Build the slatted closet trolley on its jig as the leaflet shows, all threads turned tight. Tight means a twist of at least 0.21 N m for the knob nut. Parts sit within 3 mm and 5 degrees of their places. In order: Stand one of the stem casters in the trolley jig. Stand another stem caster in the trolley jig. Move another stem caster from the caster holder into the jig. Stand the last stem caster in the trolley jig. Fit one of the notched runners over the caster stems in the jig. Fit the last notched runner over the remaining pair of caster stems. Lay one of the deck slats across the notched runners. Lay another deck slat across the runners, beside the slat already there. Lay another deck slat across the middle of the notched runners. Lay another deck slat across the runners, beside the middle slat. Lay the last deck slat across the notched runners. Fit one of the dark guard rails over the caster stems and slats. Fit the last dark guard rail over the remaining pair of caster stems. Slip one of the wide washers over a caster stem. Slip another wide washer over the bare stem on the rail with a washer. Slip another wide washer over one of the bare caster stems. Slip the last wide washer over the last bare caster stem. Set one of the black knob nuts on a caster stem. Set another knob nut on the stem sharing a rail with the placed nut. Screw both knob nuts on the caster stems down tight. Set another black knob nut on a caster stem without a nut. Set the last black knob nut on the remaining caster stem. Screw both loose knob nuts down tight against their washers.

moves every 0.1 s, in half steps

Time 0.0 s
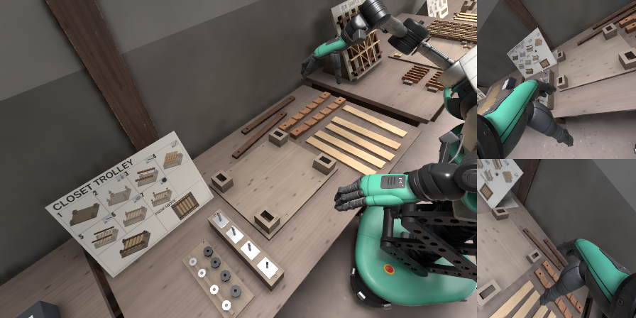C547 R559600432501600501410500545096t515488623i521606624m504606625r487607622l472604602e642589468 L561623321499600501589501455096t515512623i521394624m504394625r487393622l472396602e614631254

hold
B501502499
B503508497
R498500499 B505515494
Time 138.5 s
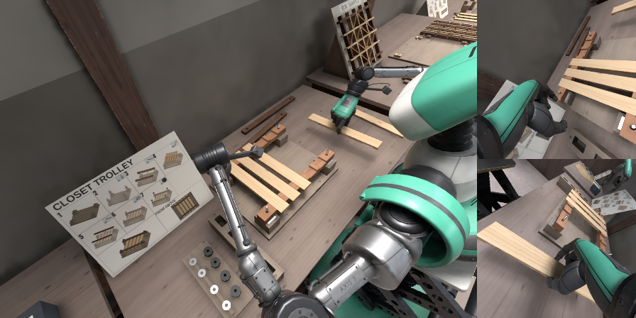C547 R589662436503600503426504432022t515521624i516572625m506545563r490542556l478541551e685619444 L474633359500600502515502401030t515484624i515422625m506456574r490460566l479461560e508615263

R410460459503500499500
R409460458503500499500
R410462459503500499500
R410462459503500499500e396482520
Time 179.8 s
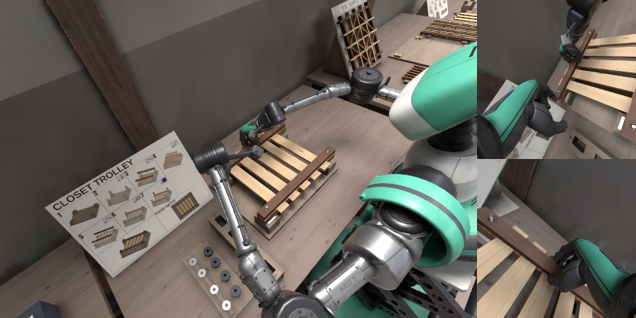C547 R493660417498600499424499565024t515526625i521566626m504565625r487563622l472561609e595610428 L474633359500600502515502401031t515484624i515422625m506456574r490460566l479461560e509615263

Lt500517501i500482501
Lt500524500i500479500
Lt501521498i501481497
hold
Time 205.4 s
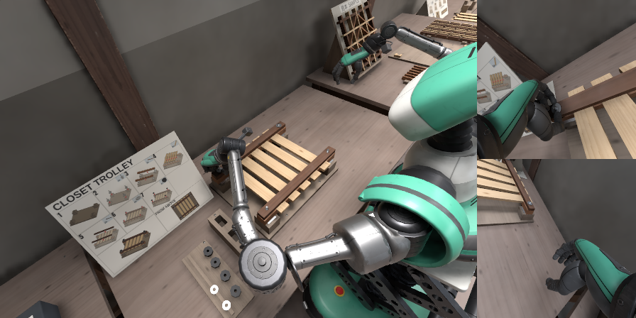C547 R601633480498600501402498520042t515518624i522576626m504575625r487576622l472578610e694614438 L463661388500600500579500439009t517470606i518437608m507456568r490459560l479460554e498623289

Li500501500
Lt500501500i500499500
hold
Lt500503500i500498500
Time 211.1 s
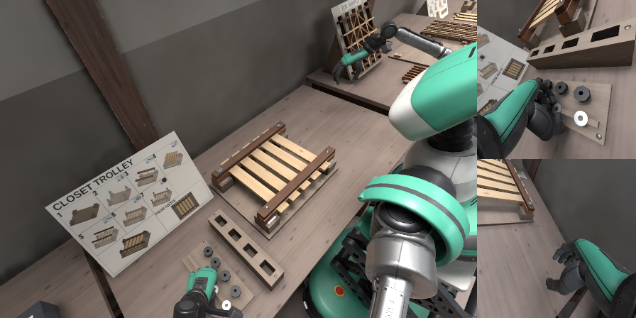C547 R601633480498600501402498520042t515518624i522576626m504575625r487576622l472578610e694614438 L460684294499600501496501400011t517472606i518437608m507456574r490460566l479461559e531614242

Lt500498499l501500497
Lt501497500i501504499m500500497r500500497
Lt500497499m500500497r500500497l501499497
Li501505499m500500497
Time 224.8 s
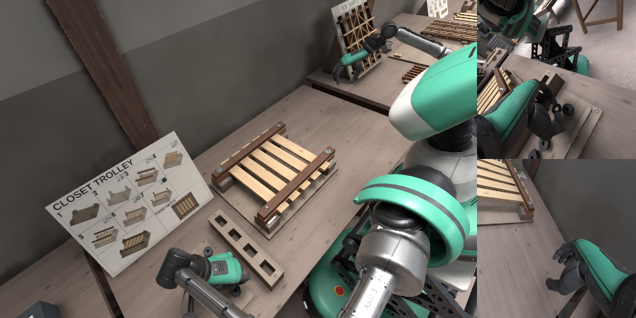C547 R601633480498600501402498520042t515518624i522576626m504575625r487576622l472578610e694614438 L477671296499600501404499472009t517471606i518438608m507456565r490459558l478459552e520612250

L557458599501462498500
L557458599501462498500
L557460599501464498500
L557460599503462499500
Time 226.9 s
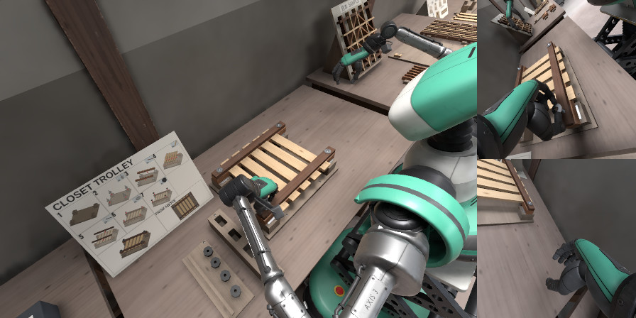C547 R601633480498600501402498520042t515518624i522576626m504575625r487576622l472578610e694614438 L504654345499600502439501421009t517471607i518438608m507456565r490458557l478459552e519612251

L501512498
L501512498
L500510500
L500508500
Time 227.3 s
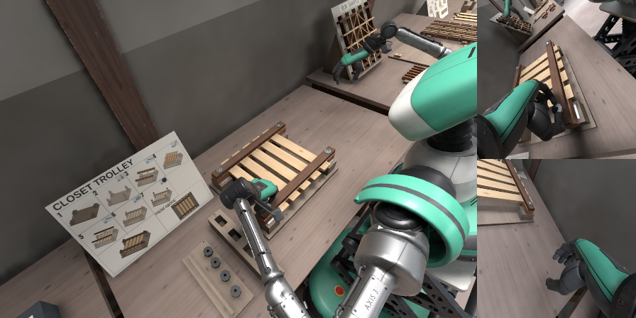C547 R601633480498600501402498520042t515518624i522576626m504575625r487576622l472578610e694614438 L504657345499600502439501421009t517471607i518438608m507456565r490458557l478459552e520612250

L500510500
L500510500
L500510500
L500510500
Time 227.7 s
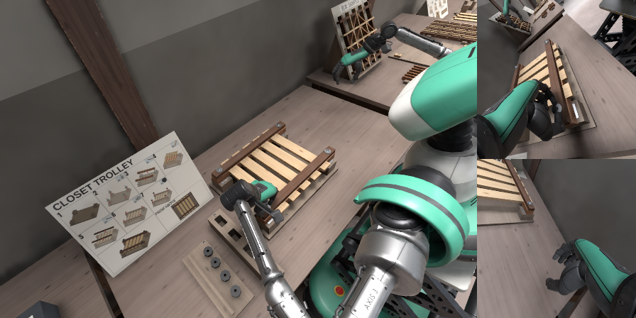C547 R601633480498600501402498520042t515518624i522576626m504575625r487576622l472578610e694614438 L504659345499600502439501421009t517471607i518438608m507456565r490458557l478459552e520612250

L500512500
L501512498
L501510498
hold
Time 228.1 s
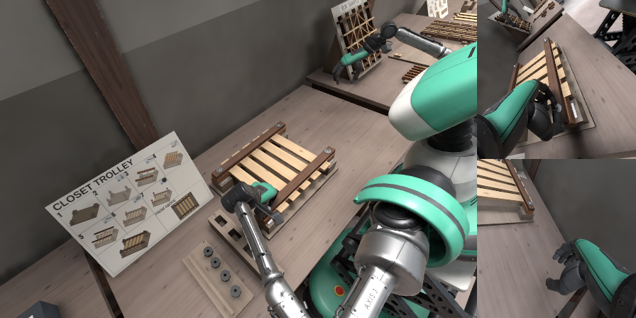C547 R601633480498600501402498520042t515518624i522576626m504575625r487576622l472578610e694614438 L504661345499600502439501421009t517471607i518439608m507456565r490458557l478459552e520612250

L500498500
hold
hold
hold
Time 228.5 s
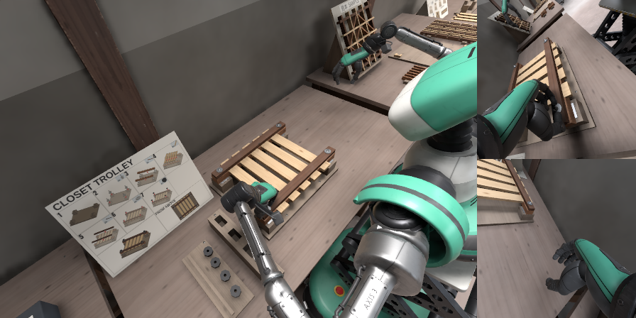C547 R601633480498600501402498520042t515518624i522576626m504575625r487576622l472578610e694614438 L504661345499600502439501421009t517471607i518439608m507456565r490458557l478459552e520612251

hold
hold
Li500503499
Lt500499500i500501500
Lt500501500i500499500
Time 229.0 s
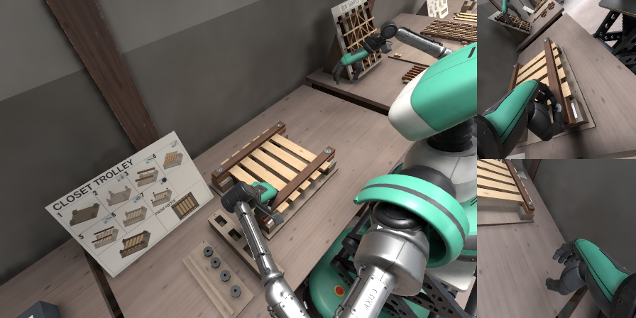C547 R601633480498600501402498520042t515518624i522576626m504575625r487576622l472578610e694614438 L504661345499600502439501421009t517471607i518438608m507456565r490458557l478459552e520612250

Lt500502500i500498500
Lt500503500i500497500
Lt499504500i499495500m500500501r500500501l500500501
Lt499505500i499493500m500501505r500501504l500501504
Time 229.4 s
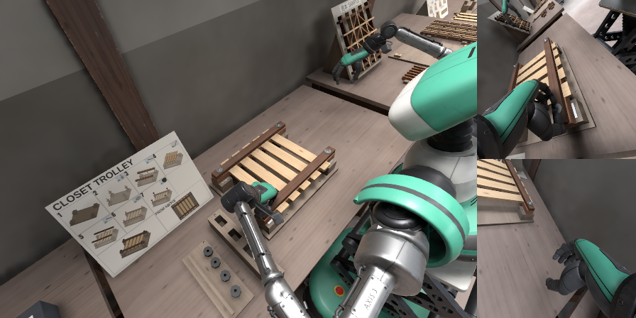C547 R601633480498600501402498520042t515518624i522576626m504575625r487576622l472578610e694614438 L504661345499600502439501421014t517474607i518435608m507456565r490458557l478459552e520612251

Lt499503500m500500506l500501503
Lt500501500m500500506
Lm500500505r500500502l501502503
Li500499500r500500502
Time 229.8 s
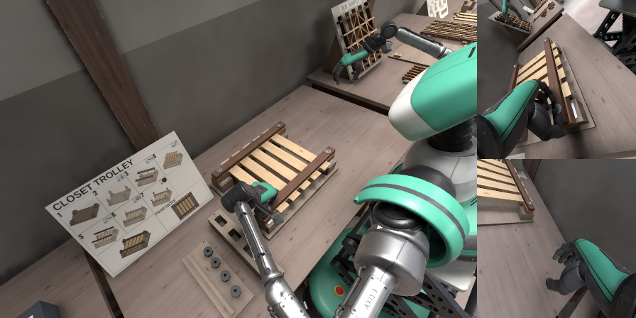C547 R601633480498600501402498520042t515518624i522576626m504575625r487576622l472578610e694614438 L504661345499600502439501421019t516477607i517430608m507456571r490459561l478460555e520612251

Ll501501503
Lr500500502
Lr500500502
L500496500l500499501
L500486500r500500502
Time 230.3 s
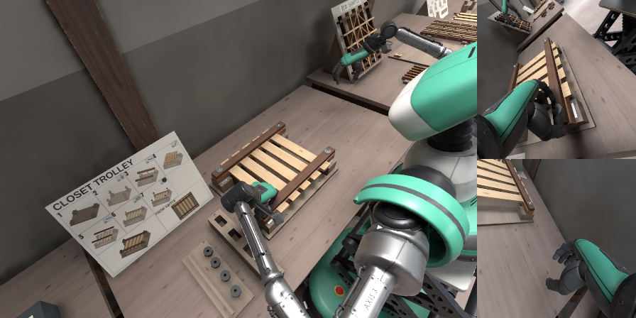C547 R601633480498600501402498520042t515518624i522576626m504575625r487576622l472578610e694614438 L504661345499600502439501421019t517477607i517429608m507457574r490459565l479461559e520612251

L500472500
L500458500r500501501l500500501
L501450498
L500448500
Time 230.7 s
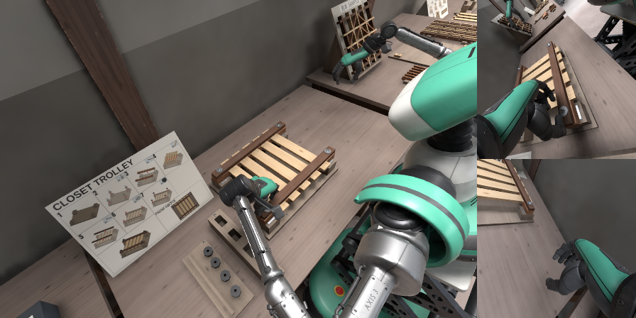C547 R601633480498600501402498520042t515518624i522576626m504575625r487576622l472578610e694614438 L504654345499600502439501421019t517477607i517429608m507457574r490460566l479461559e520612251

L500458500
L500478500
hold
hold
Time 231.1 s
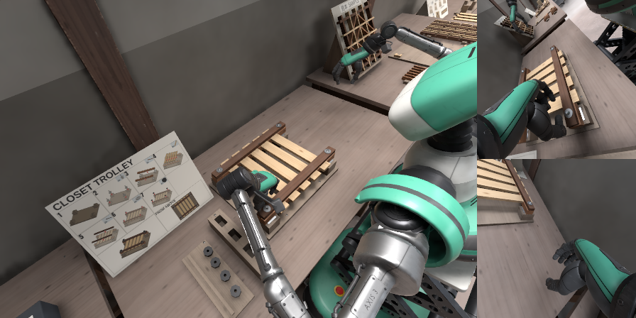C547 R601633480498600501402498520042t515518624i522576626m504575625r487576622l472578610e694614438 L504647345499600502439501421019t517477607i517429608m507457574r490460566l479461560e519612251

hold
Lt500501503i499498504
Lt501509511i498489513
Lt501522517i498475516
Lt500531514i499473512
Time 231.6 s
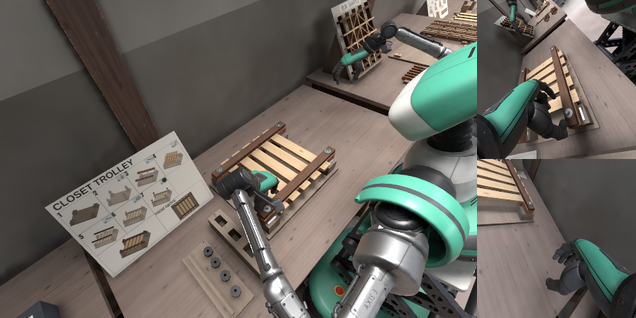C547 R601633480498600501402498520042t515518624i522576626m504575625r487576622l472578610e694614438 L504647345499600502439501421042t518490621i514411623m507457574r490460566l479461560e519612251

Lt499527506i501478503
Lt498515500i501489499
Lt498506499
hold
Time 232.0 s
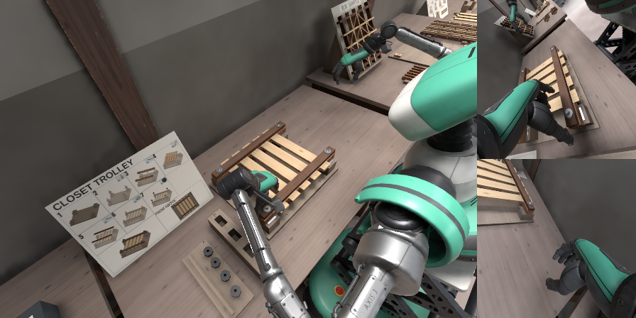C547 R601633480498600501402498520042t515518624i522576626m504575625r487576622l472578610e694614438 L504647345499600502439501421070t516511623i515396624m507457574r490460566l479461560e519612251

hold
Rt500498500i499503500m500498499r500499500
Rt500490501i498512501m500484490r501491498l501496499
Rt500479501i496522500m501474474r502473481l504479493
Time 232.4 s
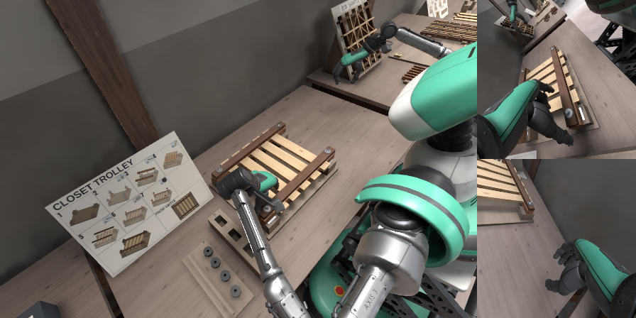C547 R601633480498600501402498520046t515513625i520583627m504566620r488571621l473576609e694614438 L504647345499600502439501421072t515512623i515394624m507457574r490460566l479461560e519612251

Rt500474499i495523499m502472459r502466461l507465477
Rt500479498i496519497m502484461r502475450l505466456
Ri497510497m501494475r501489466l504482460
Rm500498492l501496474
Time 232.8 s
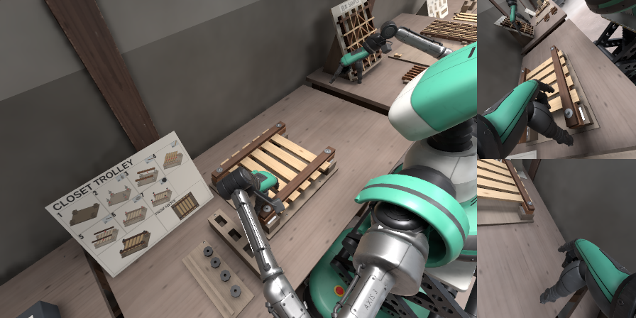C547 R601633480498600501402498520070t515489623i515604624m506544577r490540571l479538566e694614438 L504647345499600502439501421072t515512623i515394624m507457574r490460566l479461560e519612251

Rm500500496r500500498
Rt500499500m500500498r500500498l500501497
Rr500500498l500500498
Rr500500498
Rr500500498
Lt500494501i500501500
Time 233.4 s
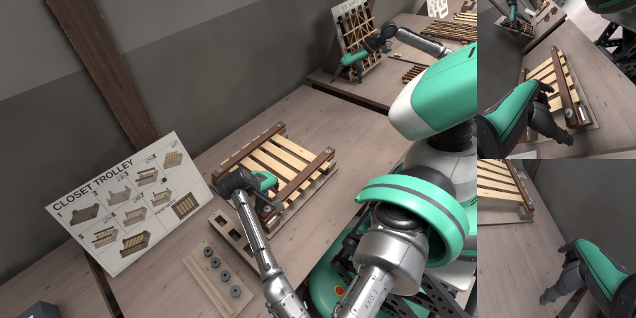C547 R601633480498600501402498520070t515488623i515603625m506544574r490539568l479539560e694614438 L504647345499600502439501421072t515512623i515394624m507457574r490460566l479461560e519612251

L484504492500496500500t500488502i500507502
Rr500501499 L463512484500494500500t500484501i500511501
L438522471500490500500t500487500i500515501
L417530460499486502500t500490500i500512500
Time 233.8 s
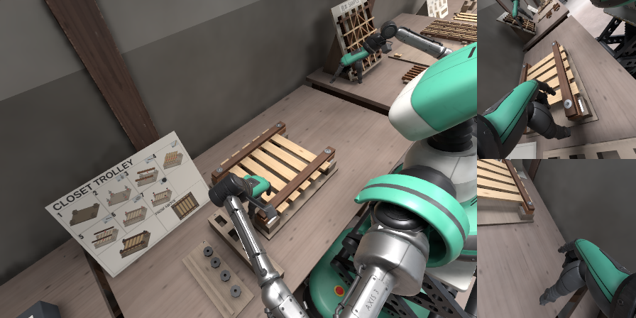C547 R601633480498600501402498520070t515488623i515603625m506544574r490540566l479539560e694614438 L497650341499600502442501418050t515497625i515406625m507457574r490460566l479461560e520611250

L399536454499482502500t500489500i500512500
L391540451500480500500t500490500i500513500
L388542449500480500500i500512500
L386544448497480501500i500505500
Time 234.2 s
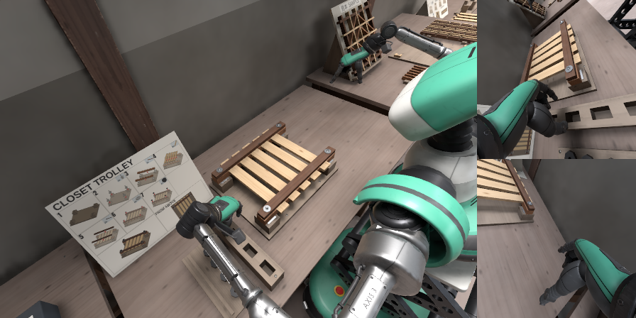C547 R601633480498600501402498520070t515488623i515603625m506544574r490540566l479539560e694614438 L474658331500600502454502411032t515485624i515422625m507457574r490460566l479461560e519612251

L396550452497482501500t500498500i500503500
L410554459499484502500t500498500
L438554471499490502500t499500500i500502500
L467550484499494502500t500495499i500507499m500500498r500499498l500500498
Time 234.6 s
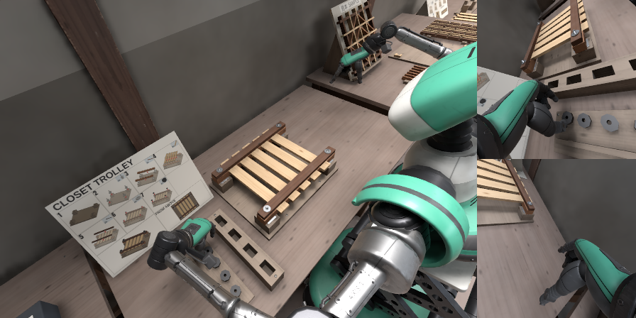C547 R601633480498600501402498520070t515488623i515603625m506544574r490540566l479539560e694614438 L455669322500600501465501406028t515483624i515425625m507457574r490460566l479461560e514616256

L489532495t500499500i499500500m499500501r499500500l501500500
L498514499t500499500l501500500
Lr500500501l500500501
Li500499500
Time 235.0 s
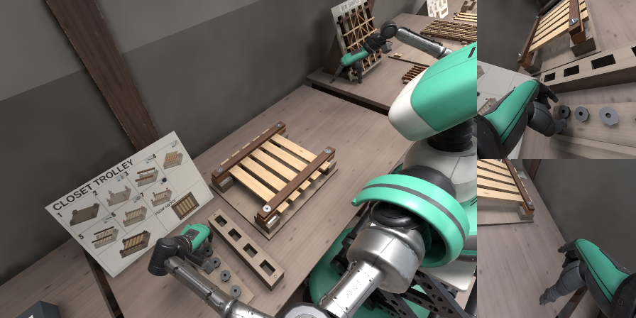C547 R601633480498600501402498520070t515488623i515603625m506544574r490540566l479539560e694614438 L454674321500600501466501406026t515482624i515425625m506457574r490460566l479461560e513616257

hold
hold
L500514500
L502528501501500503500
